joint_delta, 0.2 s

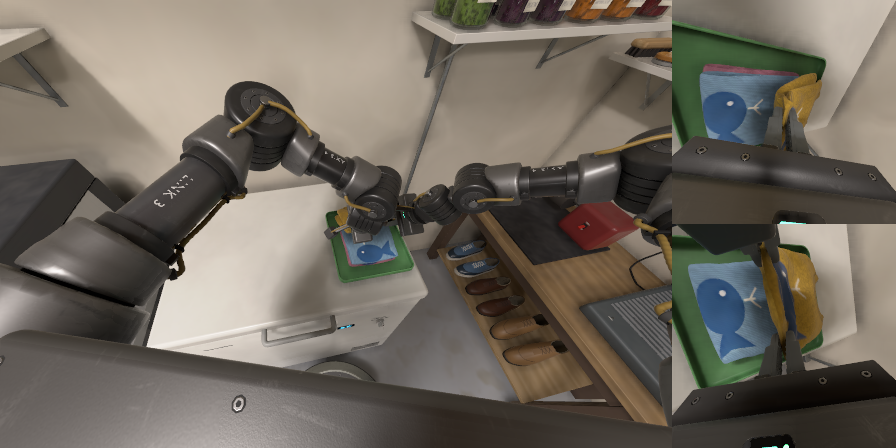R joints 95 27 -124 103 -25 -16 -135, 585 -98 120, 37 43 -82, 81 28 51, 7. L joints 95 -9 -119 92 -72 -24 121, 552 4 120, 50 10 -86, 81 27 51, 7. Torso joints 860. Base. Camera 125 9 674, 61 8 -79, 13 -99 0

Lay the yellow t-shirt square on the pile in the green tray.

R489517488530527465478499 L493473483516482478552499 T496 B500500500
